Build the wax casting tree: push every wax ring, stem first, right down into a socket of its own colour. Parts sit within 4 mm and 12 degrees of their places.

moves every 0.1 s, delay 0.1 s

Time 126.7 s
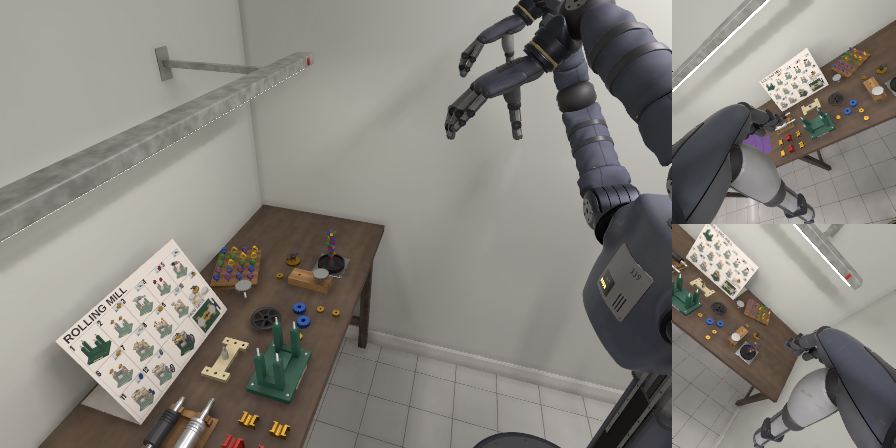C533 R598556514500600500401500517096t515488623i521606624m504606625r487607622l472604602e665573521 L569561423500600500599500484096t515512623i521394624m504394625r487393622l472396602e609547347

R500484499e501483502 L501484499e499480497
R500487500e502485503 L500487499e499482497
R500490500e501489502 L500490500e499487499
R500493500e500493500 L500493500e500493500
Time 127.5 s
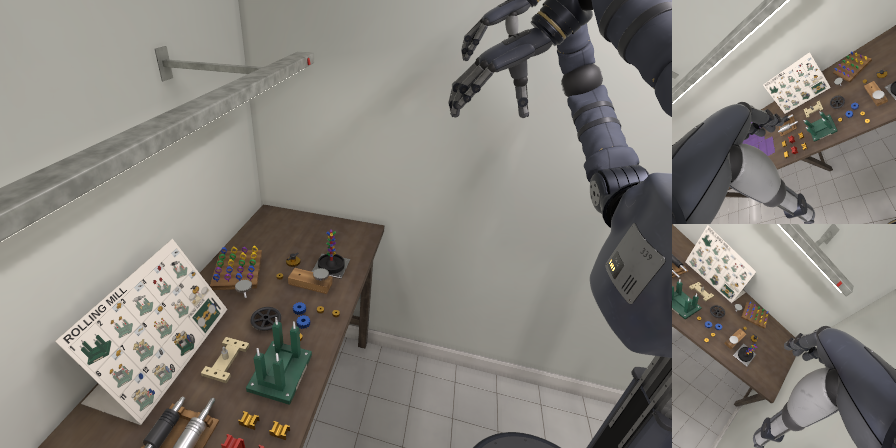C533 R598547514500600500401500517096t515488623i521606624m504606625r487607622l472604602e666563522 L569552423500600500599500484096t515512623i521394624m504394625r487393622l472396602e608537346

hold
R499500499
R496502499
R493503498501499499500
R491504497502498499500e492501500
R489506495502498499500e490503501
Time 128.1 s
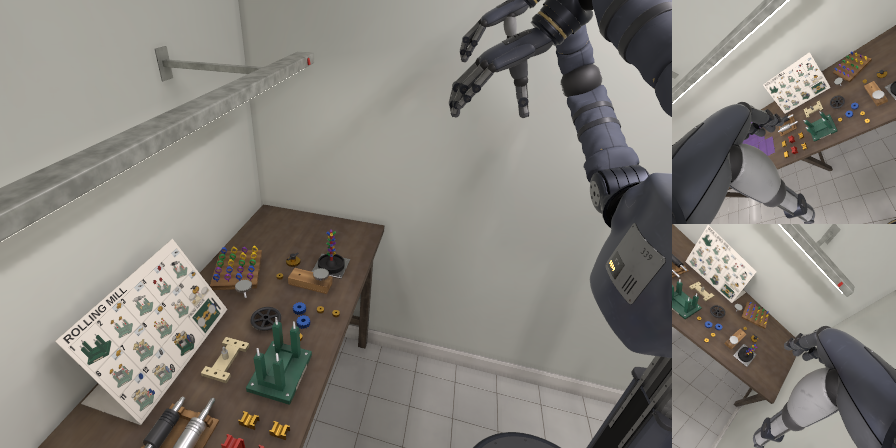C533 R597547513500600500401500516096t515488623i521606624m504606625r487607622l472604602e665563522 L569552423500600500599500484096t515512623i521394624m504394625r487393622l472396602e608537346

R487508495502498498500e489503501
R485510494503498498500e488503501
R483512493503498498500e486504501
R481513492503497499500e485505501
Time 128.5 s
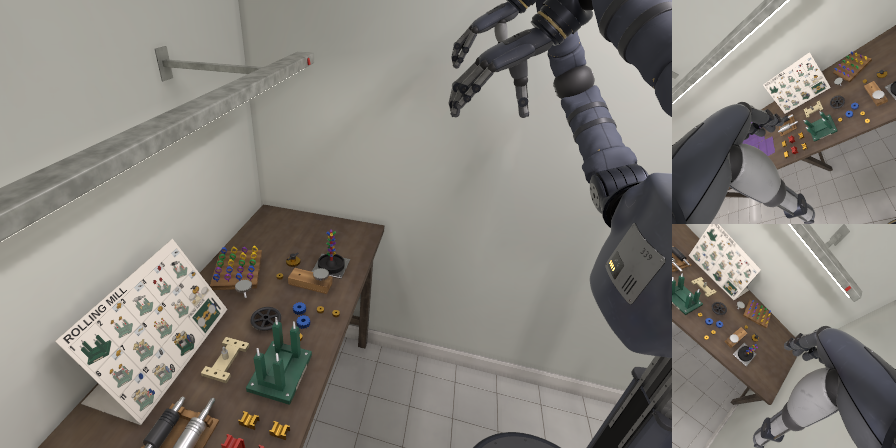C533 R591551511503600504401502513096t515488623i521606624m504606625r487607622l472604602e660565522 L569552423500600500599500484096t515512623i521394624m504394625r487393622l472396602e608537346

R479515491503496498500e483505500
R478517491503496498500e482508501
R477519490503496498500e480510501
R477521489503496498500e480512501
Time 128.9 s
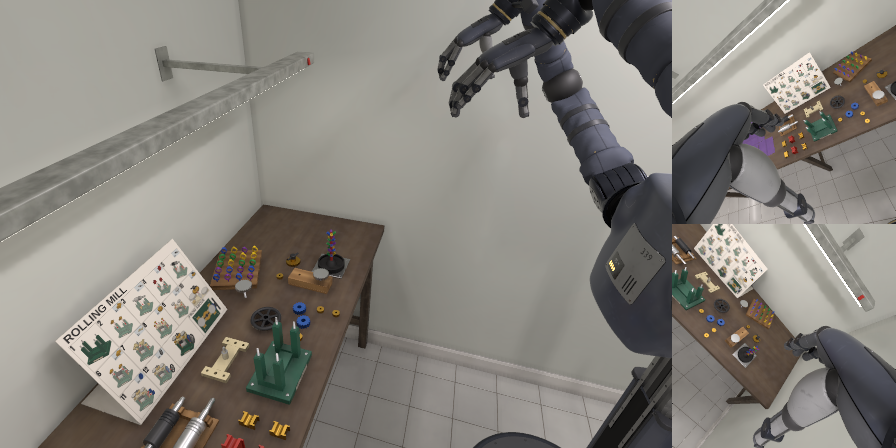C533 R583558508505599509400505508096t515488623i521606624m504606625r487607622l472604602e653567523 L569552423500600500599500484096t515512623i521394624m504394625r487393622l472396602e608537346

R476524489503495498500e480514502
R476526488502495499500e479516502
R476528488502495499500e479518502
R477529487502494499500e479520501
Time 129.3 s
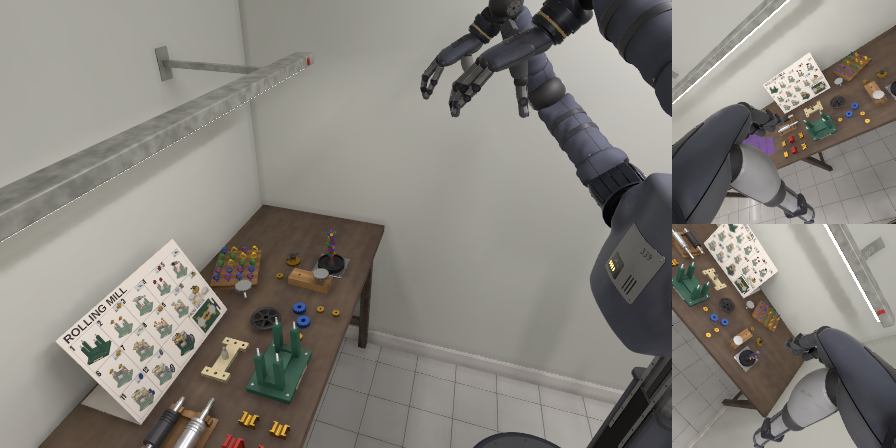C533 R572568503507599514400507501096t515488623i521606624m504606625r487607622l472604602e644573523 L569552423500600500599500484096t515512623i521394624m504394625r487393622l472396602e608537346

R478531487501494499500e479522501
R479533487500494499500e480525501
R480534487500494500500e482527501
R481535488499495500500e482530500
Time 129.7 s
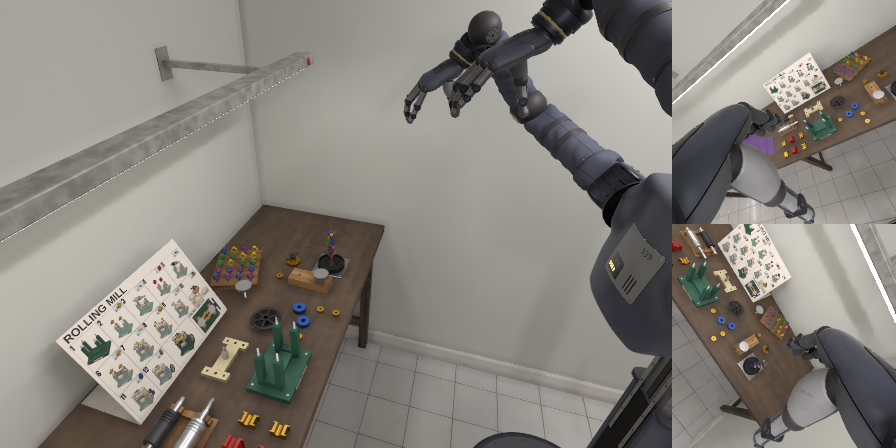C533 R562582498508598516401509492096t515488623i521606624m504606625r487607622l472604602e634583524 L569552423500600500599500484096t515512623i521394624m504394625r487393622l472396602e608537346

R483536489499495500500e484532500
R485537489498495501500e487534500
R488537489497496501500e490536500
R490538491497497501500e492535499
